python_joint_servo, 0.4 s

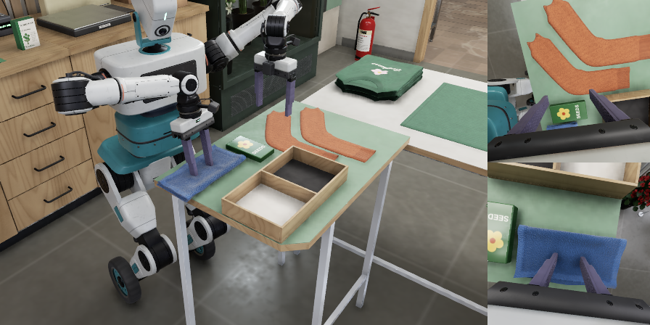R joints 116 27 -101 120 -79 78 79, 375 -57 19, 17 3 -99, 21 -98 0, 56. L joints 144 49 -121 112 -55 91 -25, 375 233 122, 0 0 -100, 98 20 0, 102. Torso joints 214. Base. Camera 1333 -694 777, -64 54 -55, 64 76 -1
right.servo_j([2.020, 0.464, -1.758, 2.088, -1.378, 1.363, 1.380])
right.gripper.move(0.056)
left.servo_j([2.517, 0.860, -2.111, 1.957, -0.953, 1.582, -0.439])
left.gripper.move(0.102)
torso.move(0.214)
base.move(0.000, 0.000, 0.000)

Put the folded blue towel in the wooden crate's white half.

right.servo_j([2.012, 0.462, -1.764, 2.077, -1.388, 1.359, 1.370])
right.gripper.move(0.037)
left.servo_j([2.516, 0.858, -2.111, 1.956, -0.953, 1.583, -0.440])
